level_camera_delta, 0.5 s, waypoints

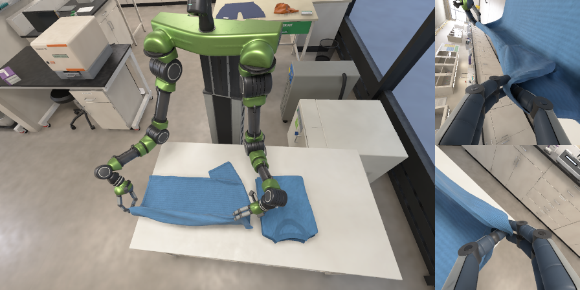R -542 993 290, 18 60 -78, -72 -46 -52, 0, tips 0 -8 145, 12 5 146, -12 4 146. L 17 986 243, -87 44 -21, 41 90 17, 0, tips 0 4 145, 12 -3 147, -12 -4 148. Base. Camera 1960, -6 83 56, 100 8 0

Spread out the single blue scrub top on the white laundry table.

R498504500497491511500t500530481i500476486m500477486 L502504510491519490500t500470480i500525485m500526484 B500500500
